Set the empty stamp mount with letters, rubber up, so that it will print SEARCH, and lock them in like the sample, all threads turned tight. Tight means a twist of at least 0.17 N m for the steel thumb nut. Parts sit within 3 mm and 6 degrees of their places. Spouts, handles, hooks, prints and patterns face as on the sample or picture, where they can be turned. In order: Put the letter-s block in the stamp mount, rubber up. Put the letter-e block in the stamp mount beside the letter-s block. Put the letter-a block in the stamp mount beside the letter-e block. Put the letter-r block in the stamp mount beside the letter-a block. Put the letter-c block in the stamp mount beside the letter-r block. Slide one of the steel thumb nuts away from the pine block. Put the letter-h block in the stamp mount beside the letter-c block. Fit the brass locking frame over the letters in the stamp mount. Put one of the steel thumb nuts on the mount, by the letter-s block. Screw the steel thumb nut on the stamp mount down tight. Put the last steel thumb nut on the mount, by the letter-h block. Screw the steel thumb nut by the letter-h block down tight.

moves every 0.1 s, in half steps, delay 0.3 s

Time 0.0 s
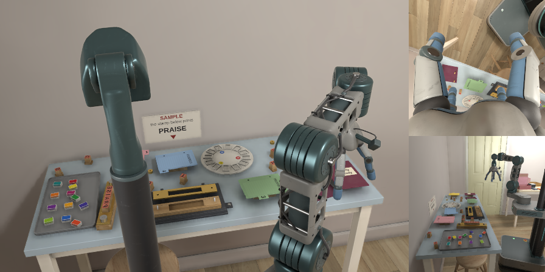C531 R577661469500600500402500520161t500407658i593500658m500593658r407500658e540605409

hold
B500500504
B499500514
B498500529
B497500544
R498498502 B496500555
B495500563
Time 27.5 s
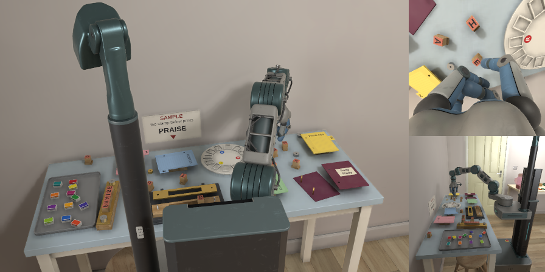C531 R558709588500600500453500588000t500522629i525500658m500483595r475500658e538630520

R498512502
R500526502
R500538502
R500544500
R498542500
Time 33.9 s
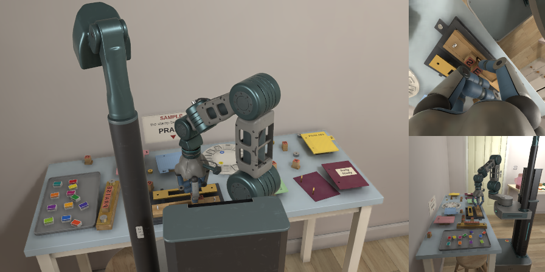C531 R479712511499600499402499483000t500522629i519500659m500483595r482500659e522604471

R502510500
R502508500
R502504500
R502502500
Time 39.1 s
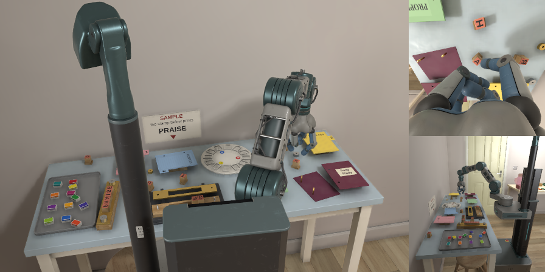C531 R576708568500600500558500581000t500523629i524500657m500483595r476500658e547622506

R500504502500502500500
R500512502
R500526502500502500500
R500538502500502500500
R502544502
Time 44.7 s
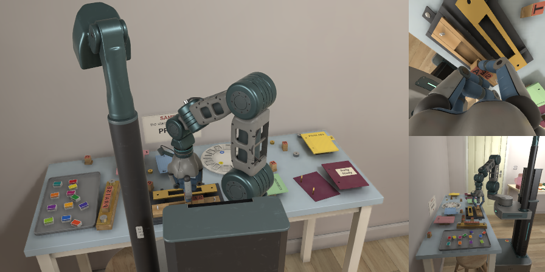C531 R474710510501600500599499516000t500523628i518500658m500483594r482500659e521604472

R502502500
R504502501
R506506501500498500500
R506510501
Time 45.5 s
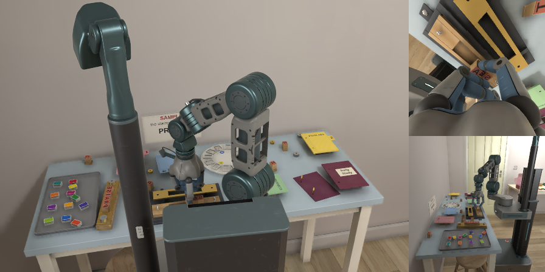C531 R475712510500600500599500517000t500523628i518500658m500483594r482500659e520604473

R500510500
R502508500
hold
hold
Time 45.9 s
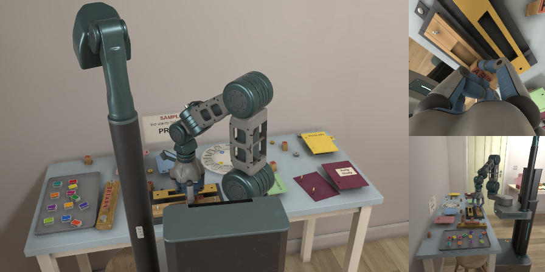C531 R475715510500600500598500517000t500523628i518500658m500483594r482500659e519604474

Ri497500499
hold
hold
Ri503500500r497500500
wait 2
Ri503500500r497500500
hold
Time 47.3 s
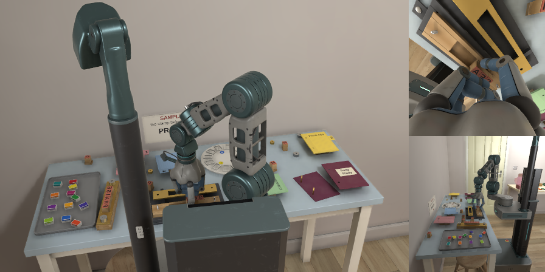C531 R475715510500600500598500517000t500523628i524500658m500483594r475500659e518604474

R500492500
R504480501
R514462511500500498500
R527450527
R552462551501502496500
R576480573504502493500
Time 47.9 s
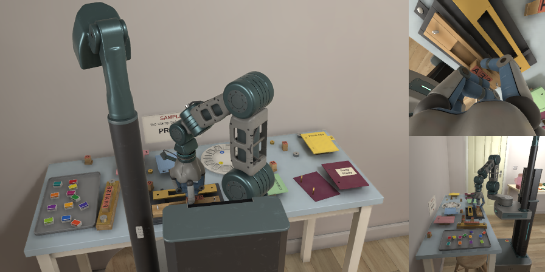C531 R476713510500600500598500517000t500523628i524500658m500483594r475500658e520604473

R589494586504502491500
R592498591504504491500
R596500592504504491500e497508540
R596502594504502491500
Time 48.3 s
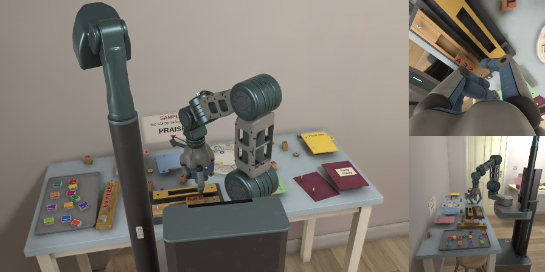C531 R486706520502600501599497517000t500523628i524500658m500483594r475500658e523604470

R596502592504502493500
R594502593506502491500
R596500594506504491500
R596500592504504491500
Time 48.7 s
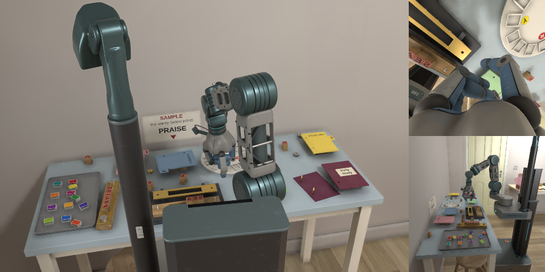C531 R509705542509600503599491514000t500523628i524500658m500483594r475500658e522606481

R594502593504502491500
R594502593506502491500
R594500593506502491500
R594502593505502489500
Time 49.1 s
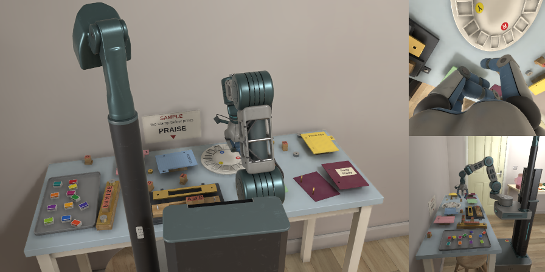C531 R527705559513599505598486512000t500523628i524500658m500483594r475500658e523609491

R593502595505502489500
R594502593504502491500
R591502588504502491500
R580502582504502491500
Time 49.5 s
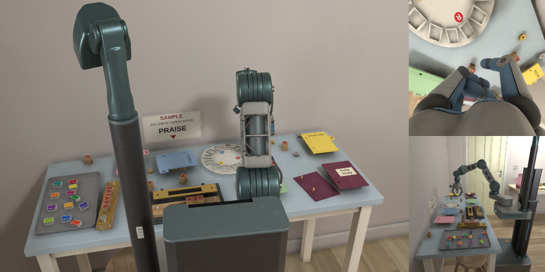C531 R549705580520598507597479510000t500523628i524500658m500483594r475500658e527620512

R556502560504502493500
R533504536
R514508518503500497500
R502514509
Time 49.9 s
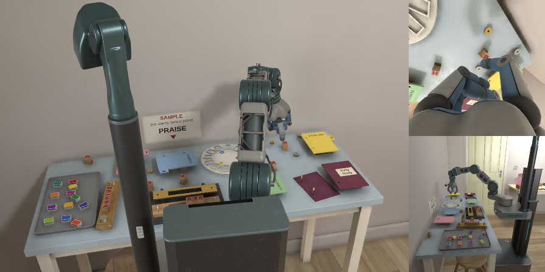C531 R566705596524597508597475508000t500523628i524500658m500483594r475500658e529631525

R500514502
R500512502
hold
R498502500
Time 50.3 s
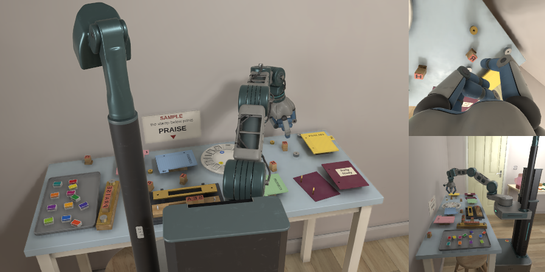C531 R571707601526596509596473507000t500523628i524500658m500483594r475500658e530636530

hold
hold
hold
R500506500
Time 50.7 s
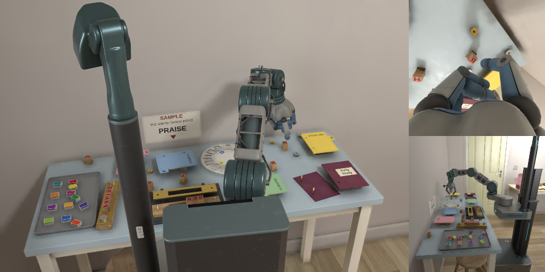C531 R570709601527596509596473507000t500523628i524500658m500483594r475500658e530636530

R500512500500502500500
R500526500500504500500
R500538502500504498500
R502546502e508518500
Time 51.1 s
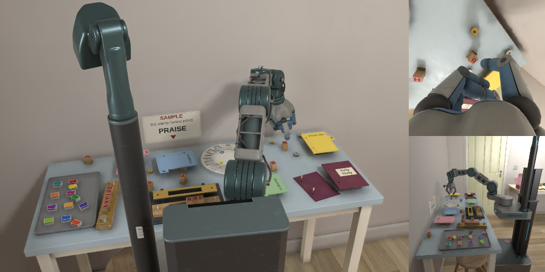C531 R571710601527596509596473506000t500523628i524500658m500483594r475500658e530637530

R500544500500502500500
R502532498
R500518500
hold
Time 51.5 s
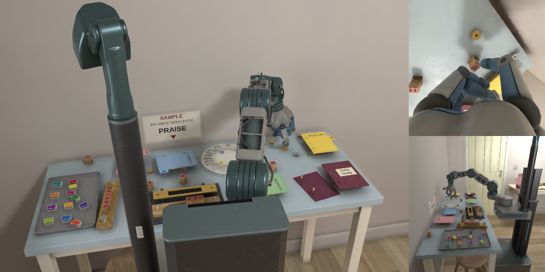C531 R571718601528596508596472504000t500523628i524500658m500483594r475500658e531639530

hold
hold
hold
Ri497500500r503500500
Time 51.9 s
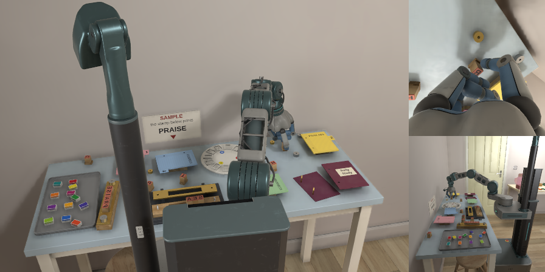C531 R571721601527596508596472504000t500523628i524500658m500483594r475500658e532641531

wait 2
Ri497500500r503500500
hold
Ri497500500r503500500
Ri497500500r503500500
Ri497500500r503500500
hold
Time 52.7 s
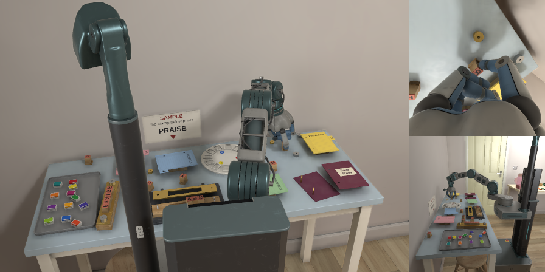C531 R571721601527596508596472504000t500523628i520500658m500483594r479500658e532641531

Ri497500500r503500500
hold
Ri496500499r504500499
R500502500i495500498r505500498
R500498500i493500497r507500497
R500490500
R498470500
R497444497
R487434487
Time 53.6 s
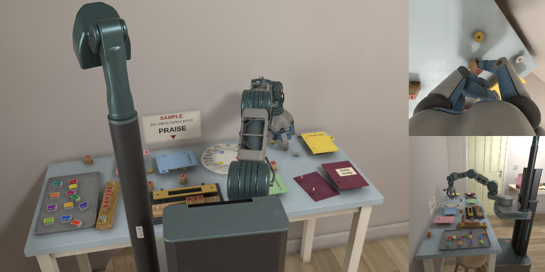C531 R571720601527596508596472504000t500523628i518500659m500483594r481500659e532640531

R468440470500498500500
R444458448
R424480429500498500500
R412494418500498500500
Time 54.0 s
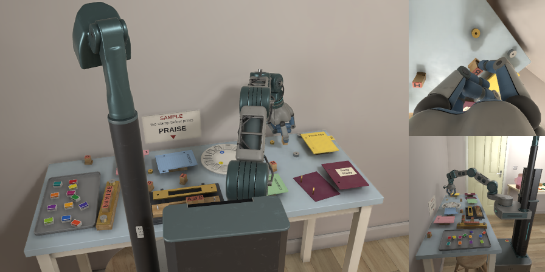C531 R568709599527596509596472504000t500523628i518500659m500483594r481500659e529633526

R407500415e477448419
R405500415498498502500
R407500413498496502500
R407500415
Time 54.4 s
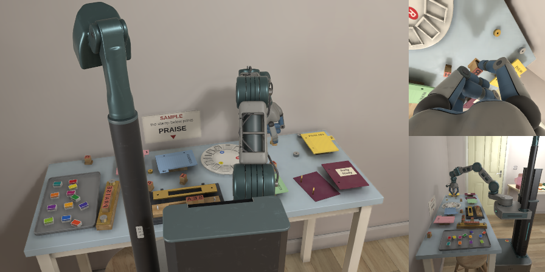C531 R552705584528596510596472506000t500523628i518500659m500483594r481500659e524619510

R407502415498498502500
R405502415498498502500
R405500415498498502500
R405500415498498502500
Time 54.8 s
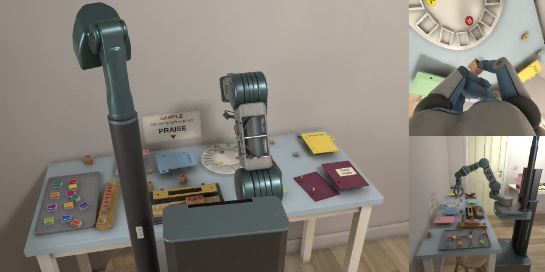C531 R535705568527596511596472508000t500523628i518500659m500483594r481500659e520612498

R404500417498498502500
R404500417498498500500
R404500417498498500500
R404500417498498502500
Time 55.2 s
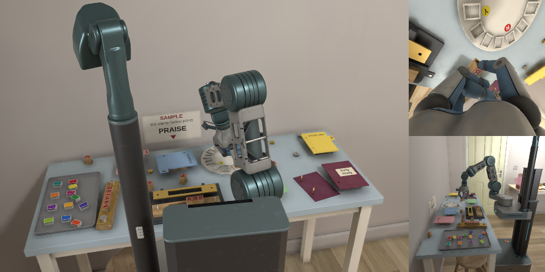C531 R515706550527596511596472510000t500523628i518500659m500483594r481500659e517607485

R405500415498498502500
R405500415498498502500
R404500417498498500500
R411500424498498500500
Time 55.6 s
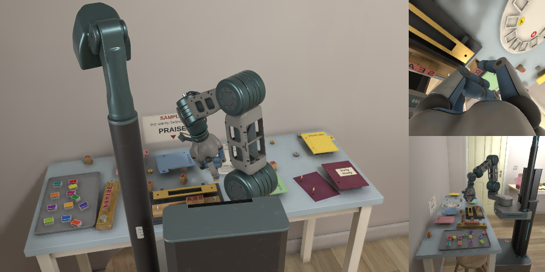C531 R495706533527596511595472511000t500523628i518500659m500483594r481500659e515605478

R426504436498498500500
R449510455498498502500
R472520477
R488522491e482506498
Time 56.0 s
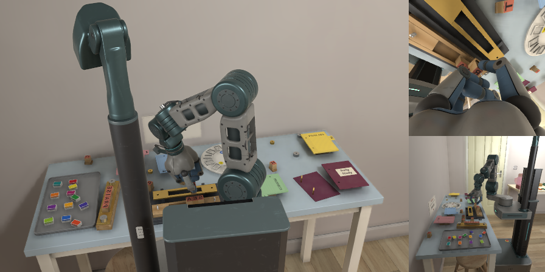C531 R474706514527596512595472513000t500523628i518500659m500483594r481500659e509605478

R497518497
R500510500
hold
hold
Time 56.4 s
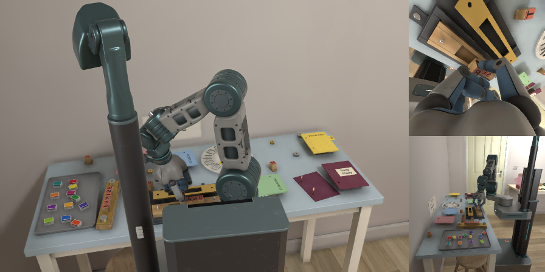C531 R469709509527596512595472514000t500523628i518500659m500483594r481500659e505605479

hold
R500500500
hold
hold
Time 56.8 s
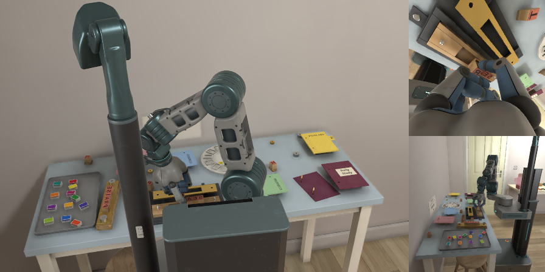C531 R469710509526596511595472514000t500523628i518500659m500483594r481500659e505606479

R502502498
R504506499
R504510499498500500500
R502512500
R500512502
R500512500
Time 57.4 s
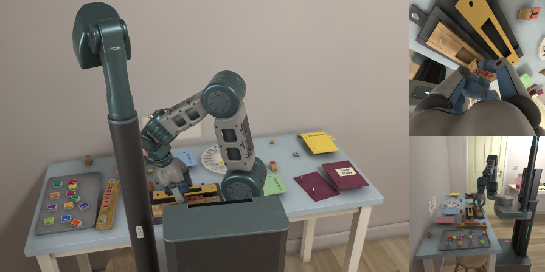C531 R469711509526596511595472514000t500523628i518500659m500483594r481500659e505606479

R500512500
R502510500
R502508500
hold
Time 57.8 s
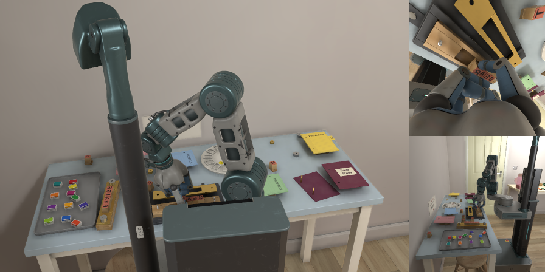C531 R470714509526596510595472514000t500523628i518500659m500483594r481500659e503606479

hold
R502500500i497500498r504500498
Ri496500498r506500497
Ri495500498
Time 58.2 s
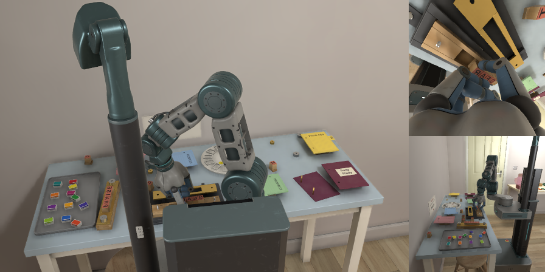C531 R470715509526596510595472514000t500523628i518500659m500483594r481500659e502606480

Ri493500497r507500497
hold
Ri503500500r497500500
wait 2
Ri503500500r497500500
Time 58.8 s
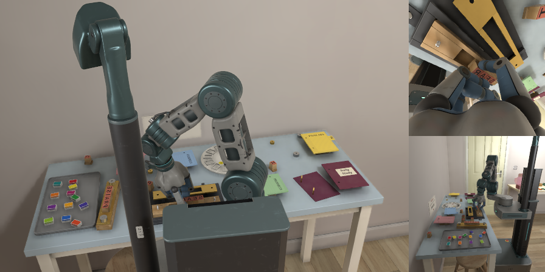C531 R470715509526596510595472514000t500523628i518500658m500483594r482500658e502606480

Ri503500500
Rr497500500
Ri502500499
hold
Rr499500499
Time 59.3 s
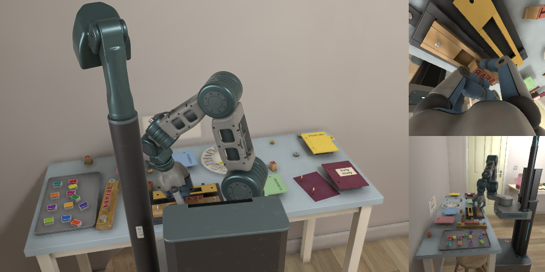C531 R470715509526596510595472514000t500523628i522500659m500483594r478500658e502606480

Rr500500499
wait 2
R500492500
R500484500
R498480500
R493480503500498500500
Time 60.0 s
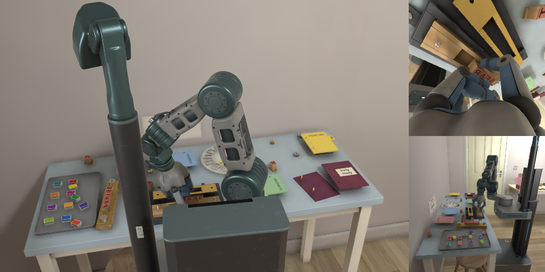C531 R470715509526596510595472514000t500523628i524500658m500483594r476500657e503606480

R478470515500490498500
R458462533502482498500
R433470552502474498500
R414486564502466498500
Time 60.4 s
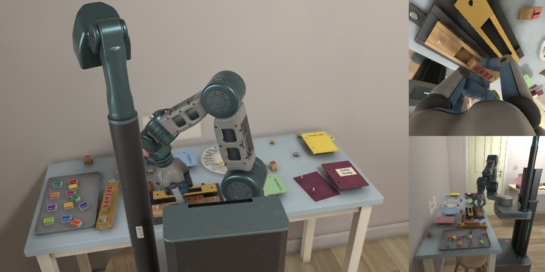C531 R469711510526596511595473516000t500523628i524500658m500483594r476500657e504606479

R404496572502462498500
R401500576504460499500
R401500576504460499500
R398502577504458501500
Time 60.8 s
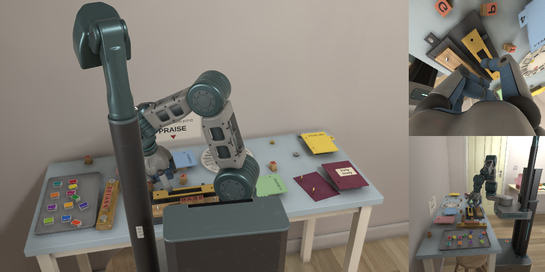C531 R454706521524596517589471535000t500523628i524500658m500483594r476500657e495607483

R398502577506458501500
R400500578506460501500
R401500576506460501500
R400502578504458501500
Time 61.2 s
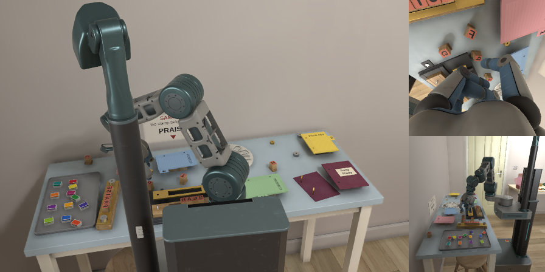C531 R430706540518595526573470561000t500523628i524500658m500483594r476500657e473613492

R400500578505458503500
R400500578505460503500
R400500578505460503500
R398502577503458503500
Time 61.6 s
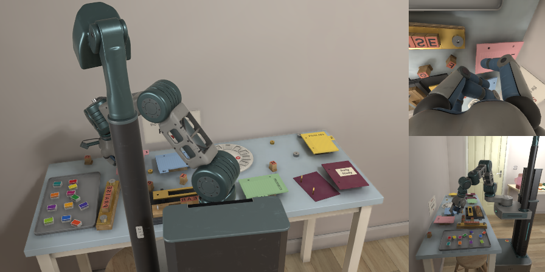C531 R412706554510595531555469577000t500523628i524500658m500483594r476500657e461618497

R400500578503458503500
R400500578505460503500
R407500573505462503500
R418502563503468503500
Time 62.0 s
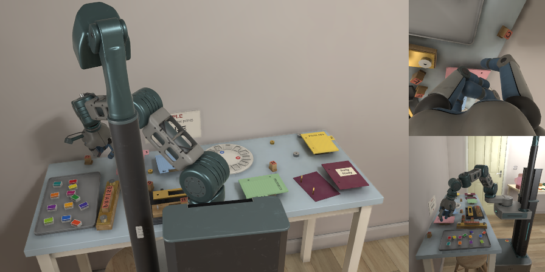C531 R388706572498594534528468590000t500523628i524500658m500483594r476500657e443630507

R445500545503478503500
R468502525503486503500
R487506511
R497516505
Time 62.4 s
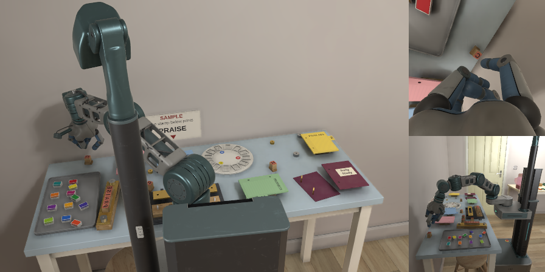C531 R372706584490593534509467594000t500523628i524500658m500483594r476500657e431640513

R500516502
R502510500
R500504498
R500502500
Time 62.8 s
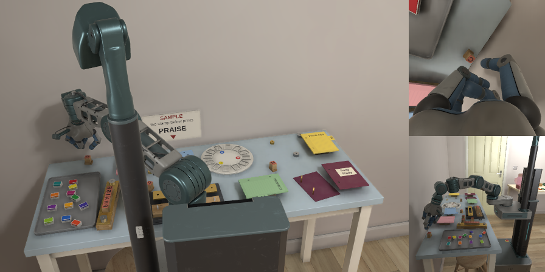C531 R370708587488593535505466594000t500523628i524500658m500483594r476500657e428645514

hold
hold
hold
R500504500
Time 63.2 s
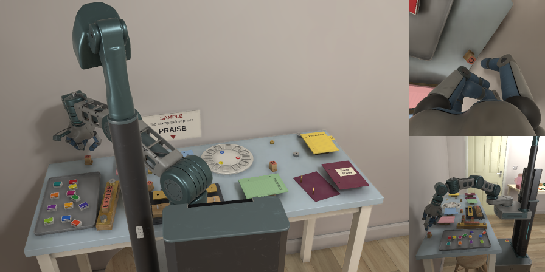C531 R370709587488593535505465594000t500523628i524500658m500483594r476500657e429645515

R500510498
R500526498498498500500
R500538498
R500546500500498500500
R498542500e505520505
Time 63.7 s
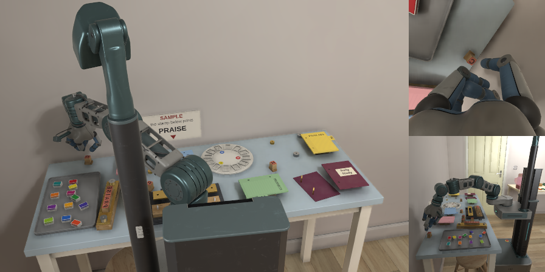C531 R370710587488593535505466594000t500523628i524500658m500483594r476500657e429645515

R500530500
R500516500
hold
R500502500
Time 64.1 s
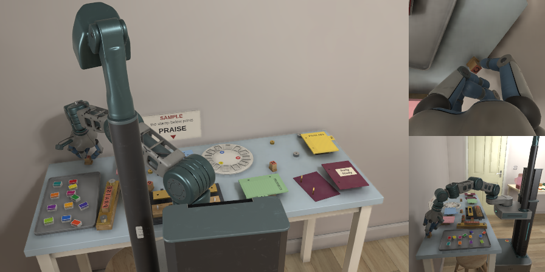C531 R369720586488593534504466594000t500523628i524500658m500483594r476500657e430649516

hold
hold
hold
Ri497500500r503500500
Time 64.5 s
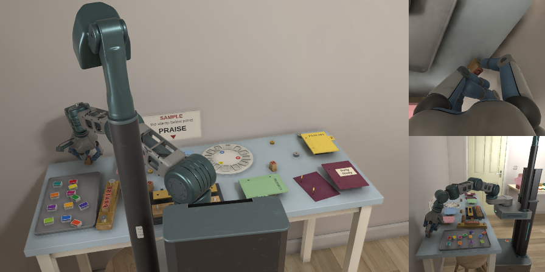C531 R369721586487593534504466594000t500523628i524500658m500483594r476500657e430650516

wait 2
Ri497500500r503500500
hold
Ri497500500r503500500
Ri497500500r503500500
hold
Ri497500500r503500500
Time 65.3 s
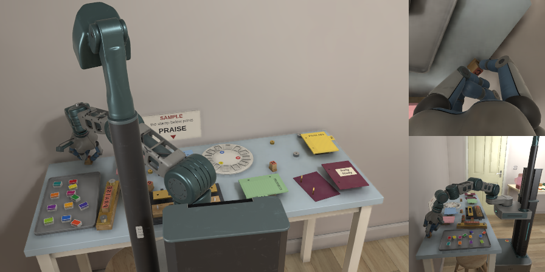C531 R369721586487593534504466594000t500523628i520500658m500483594r480500658e430650516

hold
Ri497500500
Ri496500499r504500499
Ri495500499r505500499
R500496500i494500497r506500498
R500490500
R502470500
R504446499
R515434487500506500500
